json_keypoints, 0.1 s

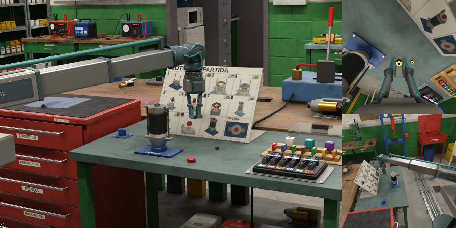R 496 786 1005, 0 0 -100, 71 70 0, 12. Base. Camera 1421 -1046 1480, -48 85 -22, 88 48 -3
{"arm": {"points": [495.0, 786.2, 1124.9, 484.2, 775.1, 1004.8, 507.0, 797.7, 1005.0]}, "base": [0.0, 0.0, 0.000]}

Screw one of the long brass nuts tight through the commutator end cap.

{"arm": {"points": [459.9, 755.1, 1164.9, 454.1, 746.4, 1045.0, 465.1, 763.2, 1044.9]}, "base": [-0.2, 0.0, 0.000]}
